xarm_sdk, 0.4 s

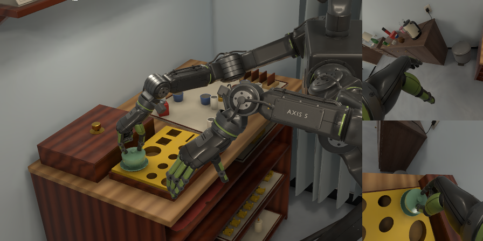R 630 63 898, 0 2 -100, 89 47 1, 18, tips 15 23 124, 16 68 125, 7 44 67, -10 41 60, -22 40 54. L 342 489 1097, 0 0 -100, -92 -38 0, 96, tips 15 12 123, 21 -106 124, 4 -106 125, -13 -107 122, -28 -104 102. Base. Camera 185 1368 1750, 18 -86 -49, -98 -18 -6
right.set_servo_cartesian([629.8, 62.9, 897.6, 179.6, -0.8, 117.7])
right.set_gripper_position(156)
right.move_thumb(15.2, 23.5, 124.4)
right.move_index(15.9, 68.5, 125.2)
right.move_middle(6.7, 43.8, 67.0)
right.move_ring(-10.2, 40.7, 59.5)
right.move_little(-21.7, 40.3, 53.6)
left.set_servo_cartesian([341.5, 489.4, 1096.7, 180.0, -0.1, -67.5])
left.set_gripper_position(850)
left.move_thumb(15.0, 12.0, 123.1)
left.move_index(21.1, -105.7, 124.2)
left.move_middle(4.0, -106.2, 125.3)
left.move_ring(-12.5, -106.9, 121.5)
left.move_little(-28.1, -104.4, 102.2)
base.move(0.0, 0.0, 0.0)

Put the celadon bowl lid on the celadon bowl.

right.set_servo_cartesian([630.2, 62.8, 911.2, 179.6, -0.8, 117.7])
right.set_gripper_position(123)
right.move_thumb(15.2, 25.8, 124.0)
right.move_index(15.0, 67.2, 125.1)
right.move_middle(6.6, 43.7, 73.6)
right.move_ring(-10.3, 40.9, 62.6)
right.move_little(-20.8, 39.2, 58.4)
left.set_servo_cartesian([341.5, 489.6, 1096.7, 180.0, 0.0, -67.5])
base.move(0.0, -0.1, 0.0)
